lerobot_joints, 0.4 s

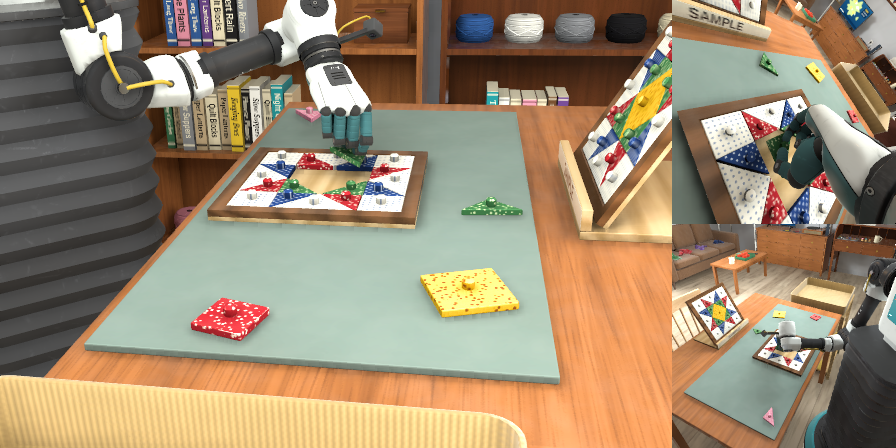R joints 6 3 97 -35 -103 87, 376 -357 50, 0 0 -100, -8 -100 0, 3, tips 17 33 106, 19 57 108, 7 44 65, -10 43 58, -22 41 52. Torso joints 361. Base. Camera -206 -1314 414, 46 80 -39, 86 -51 -3
{"j1.pos": 6.3, "j2.pos": 3.5, "j3.pos": 97.4, "j4.pos": -34.6, "j5.pos": -102.6, "j6.pos": 86.9, "grip.pos": 3, "thumb_x.pos": 17.4, "thumb_y.pos": 33.2, "thumb_z.pos": 106.5, "index_x.pos": 18.6, "index_y.pos": 57.5, "index_z.pos": 108.1, "middle_x.pos": 6.7, "middle_y.pos": 44.3, "middle_z.pos": 64.7, "ring_x.pos": -9.7, "ring_y.pos": 42.5, "ring_z.pos": 57.9, "little_x.pos": -21.8, "little_y.pos": 41.3, "little_z.pos": 52.2, "t1.pos": 360.7, "forward.pos": 0.0, "left.pos": 0.0, "turn_left.pos": 0.0}

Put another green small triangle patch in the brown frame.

{"j1.pos": 5.9, "j2.pos": 3.5, "j3.pos": 96.1, "j4.pos": -34.2, "j5.pos": -100.7, "j6.pos": 87.0, "grip.pos": 0, "thumb_x.pos": 17.4, "thumb_y.pos": 34.8, "thumb_z.pos": 105.9, "index_x.pos": 19.3, "index_y.pos": 52.8, "index_z.pos": 105.9, "middle_x.pos": 6.6, "middle_y.pos": 44.5, "middle_z.pos": 65.3, "ring_x.pos": -9.8, "ring_y.pos": 42.6, "ring_z.pos": 57.8, "little_x.pos": -21.6, "little_y.pos": 41.3, "little_z.pos": 52.0, "t1.pos": 360.7, "forward.pos": 0.0, "left.pos": 0.0, "turn_left.pos": 0.0}
